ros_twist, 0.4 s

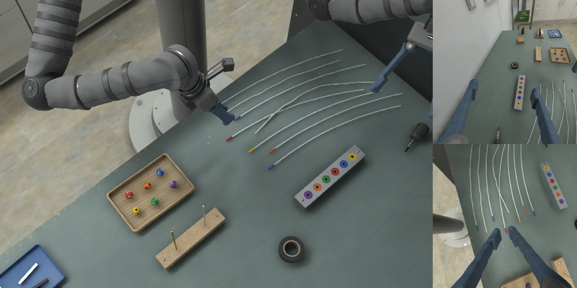R 461 -99 111, 17 40 -90, 98 4 20, 18. L 702 211 289, 43 -68 -60, -90 -35 -26, 124. Camera 1053 -427 1332, -39 20 -90, 47 88 -1

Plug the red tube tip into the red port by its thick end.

right_twist: {linear: {x: 0.026, y: 0.045, z: -0.109}, angular: {x: -0.61, y: 0.30, z: 0.01}}
right_gripper: {position: 0.018}
left_twist: {linear: {x: 0.000, y: 0.000, z: 0.000}, angular: {x: 0.00, y: 0.00, z: 0.00}}
left_gripper: {position: 0.124}
